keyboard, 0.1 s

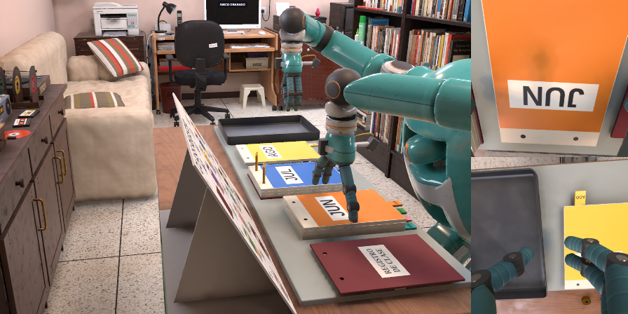R 158 349 1418, 0 100 0, 17 0 -98, 36, tips 0 -27 145, 12 26 147, -12 26 147. L 205 432 932, -1 100 0, 18 0 -98, 126, tips 0 92 135, 12 -90 136, -12 -91 136. Base. Camera 488, 0 34 94, 100 0 0

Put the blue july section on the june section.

R> x1 L> a6 r4 w15
